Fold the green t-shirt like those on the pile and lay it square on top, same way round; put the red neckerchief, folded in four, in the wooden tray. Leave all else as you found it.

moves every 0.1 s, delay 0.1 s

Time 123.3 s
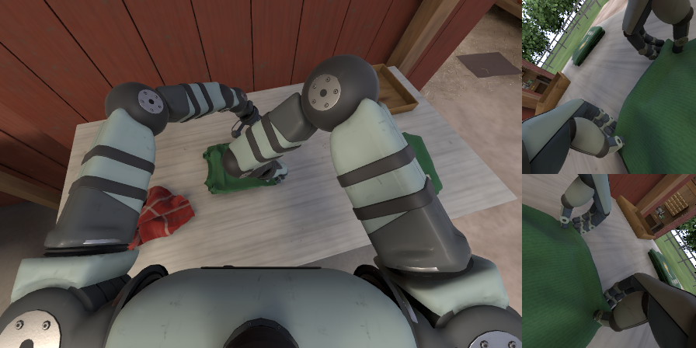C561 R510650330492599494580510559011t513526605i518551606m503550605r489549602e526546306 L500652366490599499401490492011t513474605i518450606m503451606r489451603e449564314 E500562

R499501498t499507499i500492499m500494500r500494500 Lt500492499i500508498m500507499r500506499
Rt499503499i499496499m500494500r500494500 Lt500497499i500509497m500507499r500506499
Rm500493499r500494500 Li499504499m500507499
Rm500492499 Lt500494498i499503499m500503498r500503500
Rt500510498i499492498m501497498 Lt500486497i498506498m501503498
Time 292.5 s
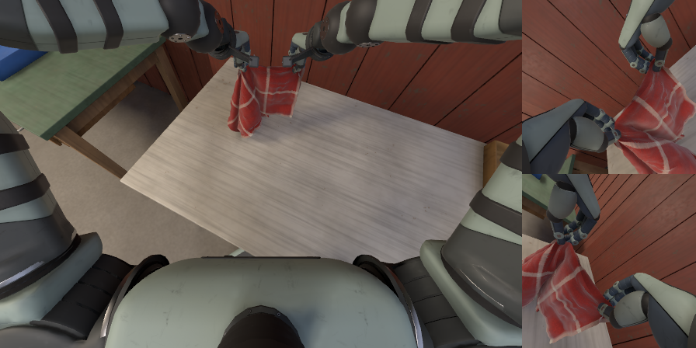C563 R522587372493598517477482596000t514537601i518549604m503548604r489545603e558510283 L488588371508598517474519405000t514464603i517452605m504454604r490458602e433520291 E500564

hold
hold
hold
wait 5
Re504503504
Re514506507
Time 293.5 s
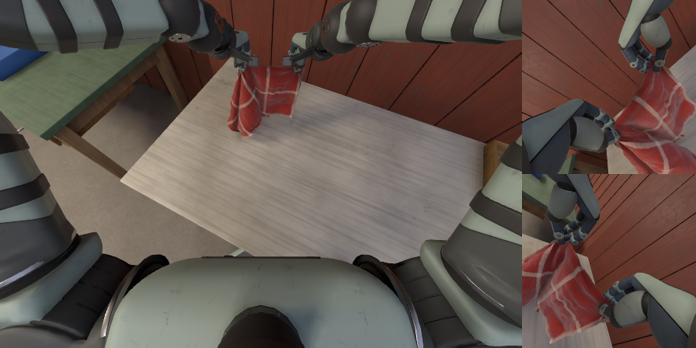C563 R522587372493598517477482596000t514537601i518549604m503548604r489545603e558510283 L488588371508598517474519405000t514464603i517452605m504454604r490458602e433520291 E500564

Re521509510
Re523512511
Re522513512
R499499499e519513512 L499499499
R492498498500501500500e505508509 L492499500500501500500
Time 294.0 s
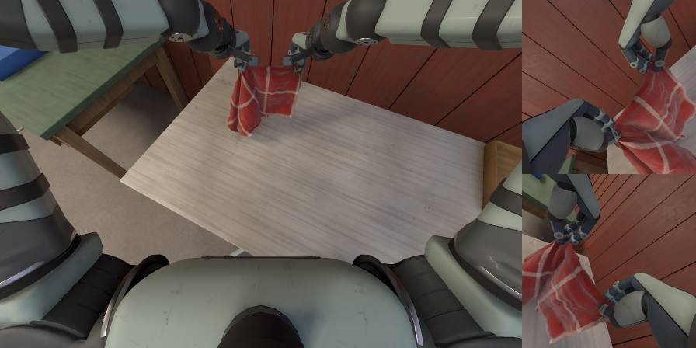C563 R522587372493598517477482596000t514537601i518549604m503548604r489545603e568514288 L488588371508598517474519405000t514464603i517452605m504454604r490458602e433520291 E500564

R485498497499503500500e490503506 L484499500499503500500
R480498497499504500500 L480498500499504500500
R479499496500504500500 L478498500500504500500
R479499496500503500500 L479499500500504500500
R480499495499504500500 L480498500499504500500
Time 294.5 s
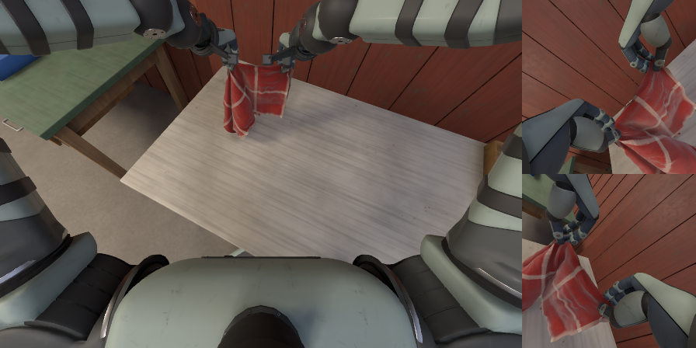C563 R513587371494599516483483597000t514537601i518549604m503548604r489545603e565515290 L479588372509598516469518407000t514464603i517452605m504454604r490458602e427521289 E500564

R480499494499504500500 L480498500499504500500
R480499494499505500500 L479498499499504500500
R480499493499505500500 L479498499499505501500
R481499492499505500500 L480499499499505501500
R482499491499505500500 L482499498499505500500
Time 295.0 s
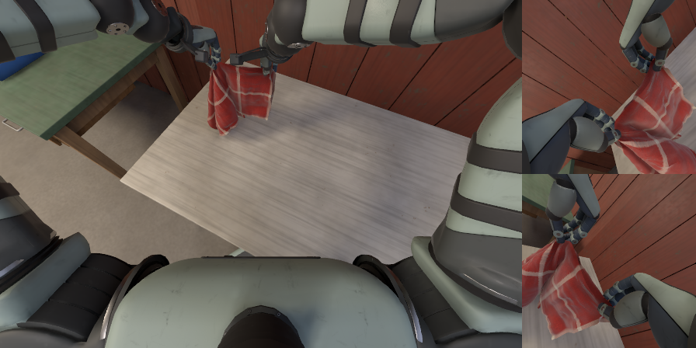C563 R502587368495599514491485599000t514537601i518549604m503548604r489545603e553515290 L468587372509599513461516409000t514464603i517452606m504454604r490458602e418522286 E500564

R483499490499505500500 L482499497499506500500
R483499489499506500500 L483499496499506501500
R484499488499506500500 L485499496499505501500
R486499488499506501500 L487498495499506500500
R487499487499506501500 L489498494499506500500
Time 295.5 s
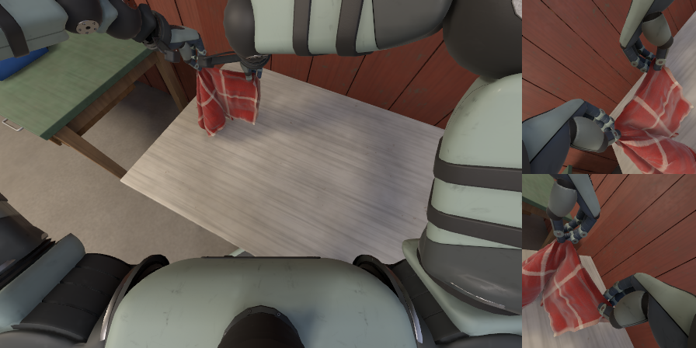C563 R492586362497599513502487599000t514537601i518549604m503548604r489545603e542515288 L459587370510599510451514414000t514464603i517452606m504454604r490458602e411525283 E500564

R488499486499506500500 L491499494499506501500
R489500485499506500500 L493500493499506501500
R491504483499507500500 L496503491499507501500e492507500
R492509480499508501500e488505501 L498508489498508501500e492508501
R496514478499509501500e491506504 L500515488498509501500e495507503
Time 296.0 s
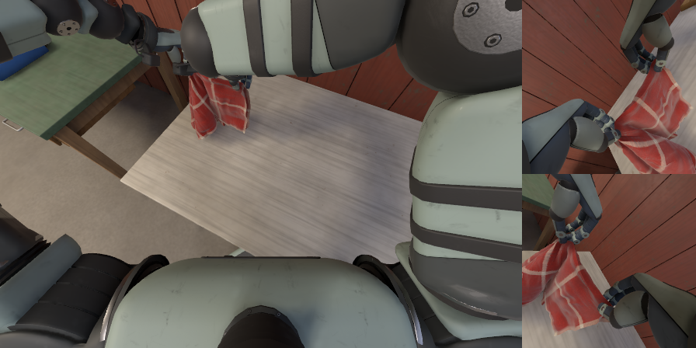C563 R486588354498599511514489598000t514537601i518549604m503548604r489545603e533515285 L455588366511599506441512420000t514464603i517452606m504454604r490458602e407527281 E500564

R500519477498509501500 L504519488499509501500
R504521480498508500500e495508507 L507521489499508500500
R508521484499507500500e499511512 L509521490498507500500
R511522486499505501500 L512521491499505501500
R513522486499504501500 L515522491499504501500
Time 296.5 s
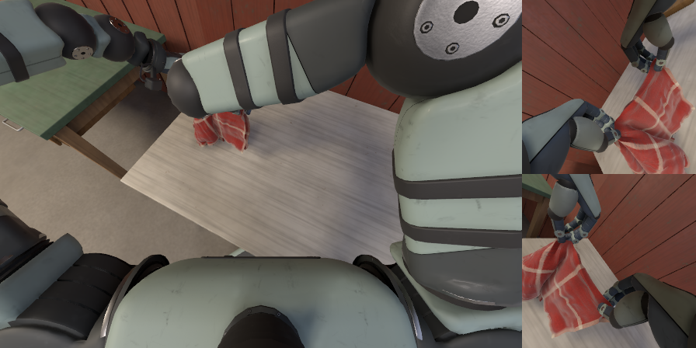C563 R487599344498600509529492595000t514537601i518549604m503548604r489545603e530519289 L458599361511599502429509430000t514464603i517452606m504454604r490458602e405530283 E500564

R514522486499504500500 L516522492499504501500
R512522488499504500500 L515522493500504501500
R509521493499503500500 L511522498500503500500
R506520499500502500500 L509521503500502500500
R507520504500502501500 L509520508500501500500
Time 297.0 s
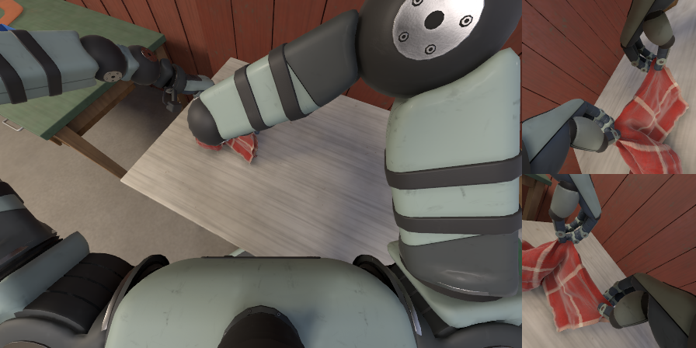C563 R492611340498600507535494593000t514537601i518549604m503548604r489545603e530523292 L464612358510600500425507435000t514464603i517452606m504454604r490458602e407534288 E500564

R510519507 L511518510500501500500
R514518511 L514517512
R516517513499500500500 L516517514
R516516515 L515517515500500501500
R516516516 L515516515
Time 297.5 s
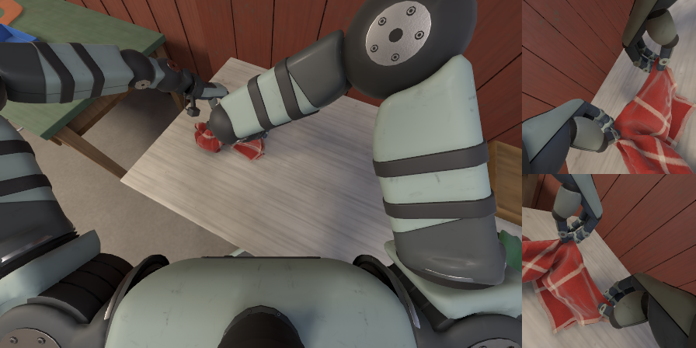C563 R498622345497600506537495593000t514537601i518549604m503548604r489545603e531528298 L471622365509600499424507436000t514464603i517452606m504454604r490458602e413540297 E500564

R516516516500501500500 L515515515500501500500
R515515515 L514515514
R514515514500500501500 L513514513500500500500
R513514513 L513514512
R513513513 L512514512
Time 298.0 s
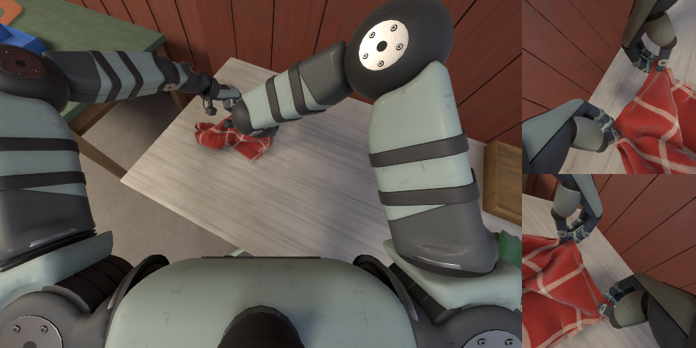C563 R505631354496600506537496593000t514537601i518549604m503548604r489545603e535535304 L478631374509600499423506436000t514464603i517452606m504454604r490458602e423548306 E500564

R512513512 L511513511500500501500
R511513512 L511512511
R511512511499500501500 L511512511499500500500
R511511510 L511511510
R511511510 L510510510
